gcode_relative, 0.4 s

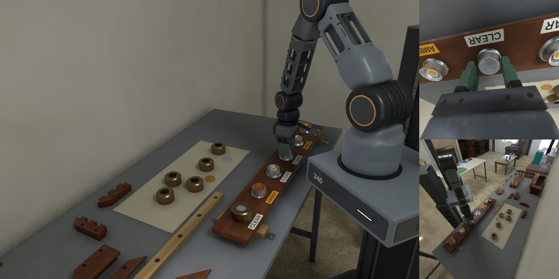R 93 -341 878, 0 0 -100, 78 62 1, 47. Base. Camera 705 584 1474, -29 -85 -45, -93 36 -6

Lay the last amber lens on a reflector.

G91 G1 X54.1 Y-7.7 Z21.1 A0.1 B0.0 C6.0 S46.8
